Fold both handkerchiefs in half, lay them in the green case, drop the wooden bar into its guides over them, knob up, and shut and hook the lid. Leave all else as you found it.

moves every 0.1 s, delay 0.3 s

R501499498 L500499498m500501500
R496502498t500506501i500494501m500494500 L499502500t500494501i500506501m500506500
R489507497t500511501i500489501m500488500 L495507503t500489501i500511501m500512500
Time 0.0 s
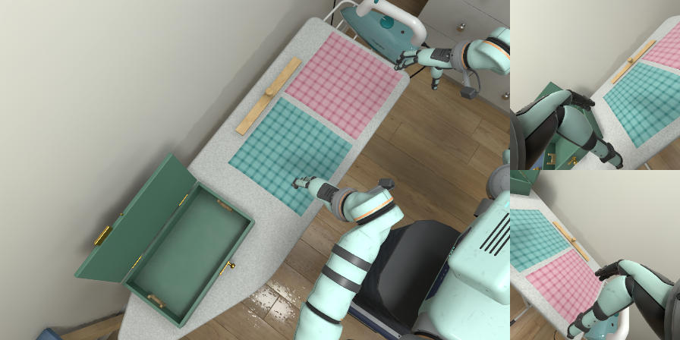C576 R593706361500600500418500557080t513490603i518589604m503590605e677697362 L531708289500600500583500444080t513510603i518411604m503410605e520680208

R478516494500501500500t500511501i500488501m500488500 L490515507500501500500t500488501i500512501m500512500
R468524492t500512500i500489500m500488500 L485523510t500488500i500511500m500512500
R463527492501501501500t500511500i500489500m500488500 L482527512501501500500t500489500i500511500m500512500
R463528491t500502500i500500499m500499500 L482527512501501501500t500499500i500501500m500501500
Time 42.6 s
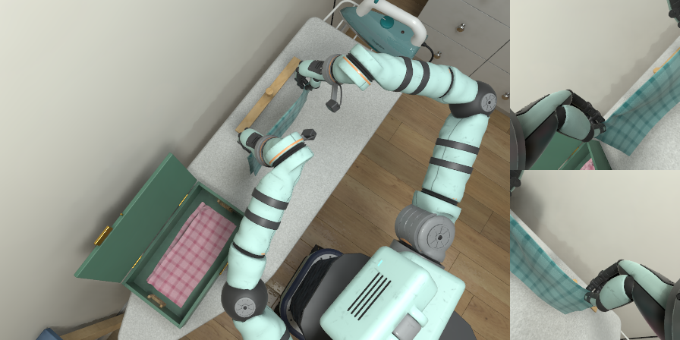C576 R527711358500600500421500562000t514535603i518547605m503546604e616691336 L495711317500600500579500438000t513467603i518456605m504456604e491691235

hold
hold
hold
hold
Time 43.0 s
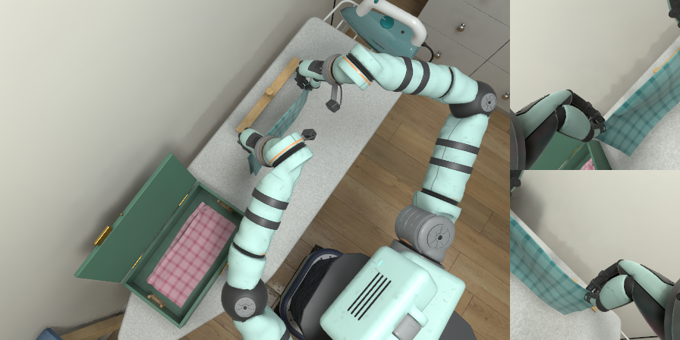C576 R527711358500600500421500562000t514535603i518547605m503546604e616691336 L495711317500600500579500438000t513467603i518456605m504456604e491691235

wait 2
R496495489 L496496488501500501500
R490493477 L491493476
R483489464501499501500 L484490463501499501500
R479488455501499502500 L480488454501499501500
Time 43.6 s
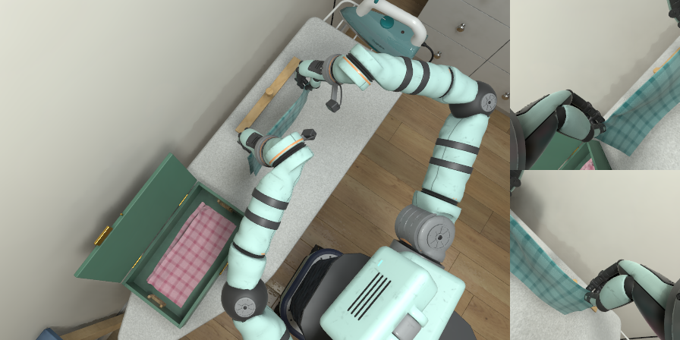C576 R527711358500600500421500562000t514535603i518547605m503546604e616691336 L495711317500600500579500438000t513467603i518456605m504456604e491691235

R478489452501499502500e477486499 L479489451501499501500
R479492453501499502500e475485497 L479491452500499501500
R480495455501499502500 L480494453500499501500
R479497456501499501500 L480497453500499501500
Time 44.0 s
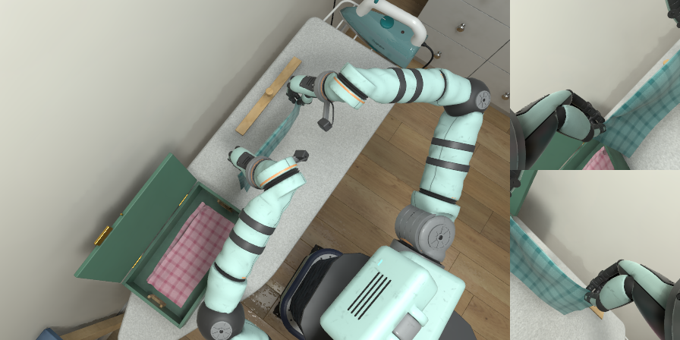C576 R520708344498600501421498561000t514535603i518547605m503546604e610688337 L488708303498600502579503439000t513467603i518456605m504456604e478688223

R478498454501499501500 L479497452500499501500e479503458
R477498451501499502500 L478498449e480507454
R477498449 L477498447500499501500e483508451
R477499449500498501500 L477498448500498501500
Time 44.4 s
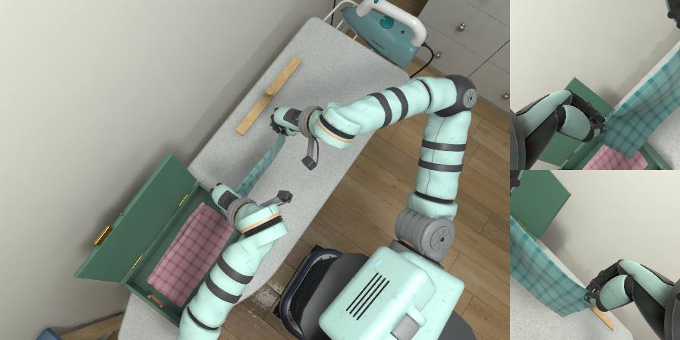C576 R510706325496600503420495560000t514535603i518547605m503546604e599681335 L479706283495600504580506440000t513467604i518456605m504456604e466687204

R477499451501498502500 L478498449
R478499453 L479499451500499501500
R479498456500499501500 L480499454e498514454
R481499459500499502500 L481498456500499501500
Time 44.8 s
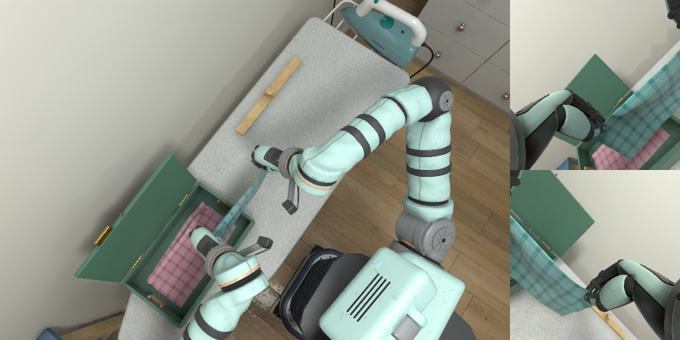C576 R499706303495600505419493559000t514535603i518547605m503546604e582674330 L469706261493600505580509441000t513467604i518456605m504456604e459689182

R483499463501499502500 L483498461500499501500
R486498467501499502500 L487497466500499501500
R490499474501499502500 L490498473500499501500
R492500481 L492499479501499502500
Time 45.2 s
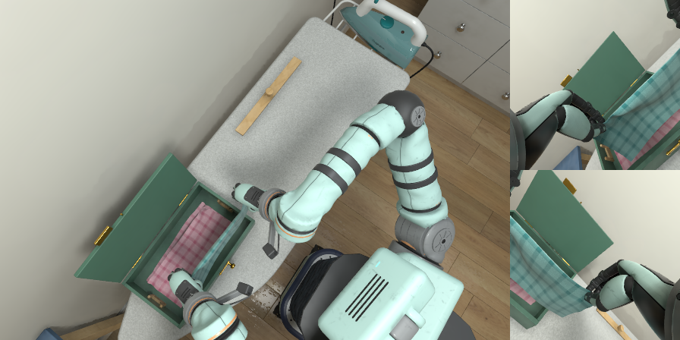C576 R490706285493600506419491558000t514535603i518547605m503546604e565669320 L460707243492599506581510442000t513467604i518456605m504456604e458694160

R495502489500500502500 L496501488
R498506495501500503500 L498506495500500502500
R498522500502499503500 L498522500501500503500
R496538503501499503500 L496537503502500503500
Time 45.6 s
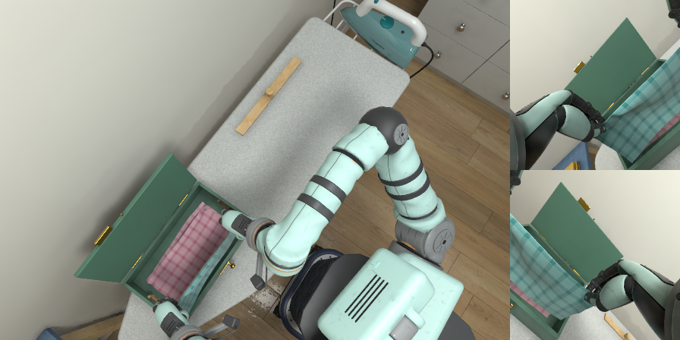C576 R483706271491599508419488557000t514535603i518547605m503546604e556667311 L453706228490599508581513443000t513467604i518456605m504456604e461697146

R492539506501500503500 L492539506e495523496
R488533510 L488533509501500501500
R485529512501500501500 L485529512501500502500
R483527514501500502500 L483526514
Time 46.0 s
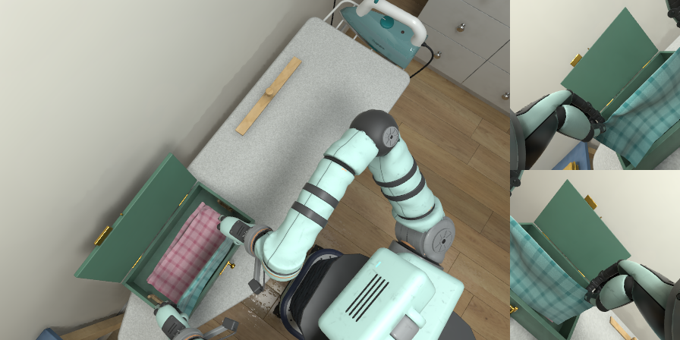C576 R481717270487599509419484556000t513535603i518547605m503546604e553670312 L451716227486599510581517444000t513467604i518456605m504456604e462702141

R482526515501500502500 L481526514501500502500
R481526515501500502500 L480527515502500502500
R480527515501500503500 L480527515502500502500
R481527515502500503500 L481526514501500503500
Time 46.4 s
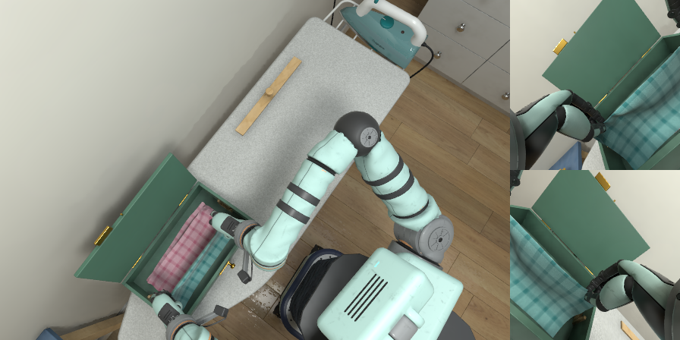C576 R474731275484598511420481556000t513535603i518547605m503546604e547678314 L444731232485598511581519444000t513467604i518456605m504456604e459711143

R482527514 L482526514501500503500
R484525513501500502500 L484525513502500503500
R488519510501500503500 L488520510
R492513506 L492513506501500502500
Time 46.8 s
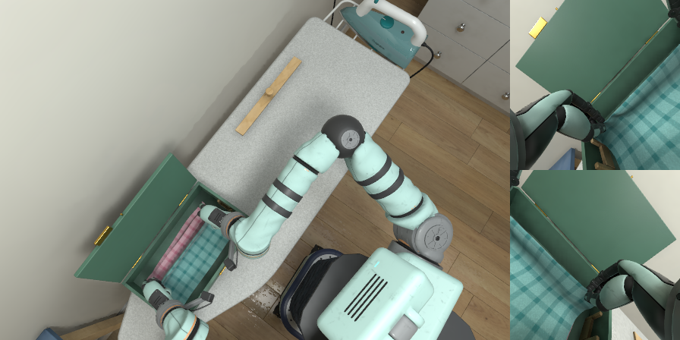C576 R464743282482597513420477556000t513535603i518547605m503546604e542686315 L435744239482598512580522444000t513467604i518457605m504456604e456721147

R497506503t501508497i499493497m500498499 L497505503t501490496i499506497m500501499
R501500501t500498500i500500499m500503500 Lt500500499i500497499m500495500
R503498499t499492501i500505500m500507501 L503498499t500506501i500492500m500491501
R503497499t499491502i500506501m500507501 L504497499t500508501i500491500
